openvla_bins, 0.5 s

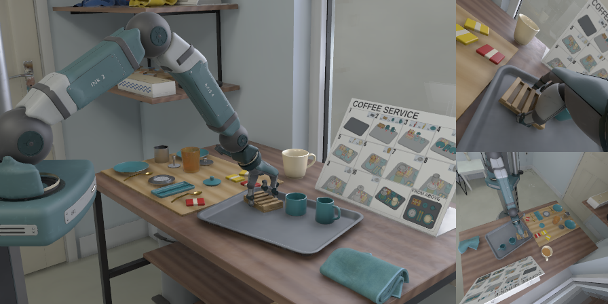R 99 132 1489, -3 93 36, 86 -17 49, 42, tips 15 9 125, 15 86 125, 7 45 63. Base. Camera 586, -2 -96 -29

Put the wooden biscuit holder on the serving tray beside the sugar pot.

131 127 132 103 92 97 69 128 128 128 128 128 128 128 128 128 128 128 128
